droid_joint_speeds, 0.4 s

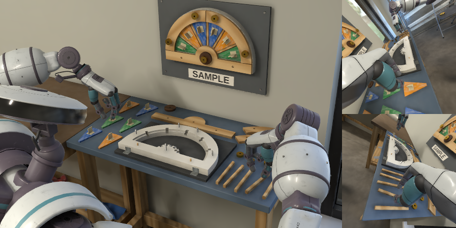R joints 109 39 -56 87 103 -84 -47, 789 -122 897, 0 3 -100, -3 100 3, 12, tips 22 34 153, 23 78 154, 9 54 92. L joints 96 98 -50 119 121 -59 -36, 565 429 955, 7 -7 -100, -59 80 -10, 6, tips 22 -38 153, 24 -74 154, 9 -54 93. Torso joints 266. Camera -110 -924 1755, 51 72 -48, 80 -60 -5

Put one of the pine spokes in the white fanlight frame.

[0.00, 0.00, 0.00, 0.00, 0.00, 0.00, 0.00, 0.96, 0.001, 0.013, -0.001, 0.001, -0.004, -0.001, 0.000, 0.000, 0.002, 0.00, 0.04, -0.10, 0.01, 0.06, 0.05, -0.15, 1.00, 0.005, -0.045, -0.010, 0.006, 0.031, -0.011, 0.000, 0.000, -0.006, 0.000]
